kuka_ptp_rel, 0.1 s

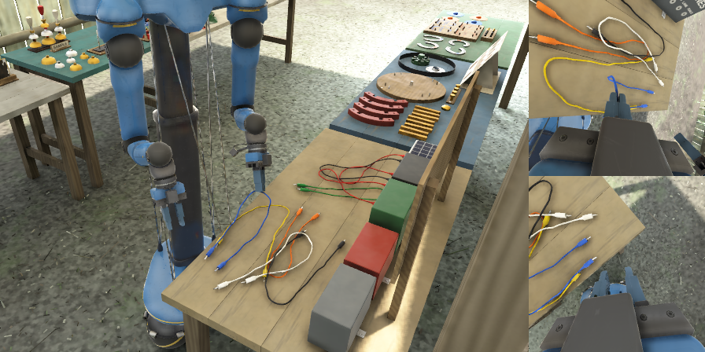R joints 1 -11 131 0 -96 -1, 430 -220 143, 40 0 -91, 0 -100 0, 30. L joints -20 -21 135 0 -80 53, 397 103 150, 54 -19 -82, 42 -79 45, 3. Torso joints 773. Base. Camera 1483 -548 1079, -70 43 -57, 50 86 4

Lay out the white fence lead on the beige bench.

L: PTP_REL {A1 2.44, A2 -3.19, A3 -1.28, A4 0.37, A5 4.54, A6 -2.20}
L: GRIP(0.0)
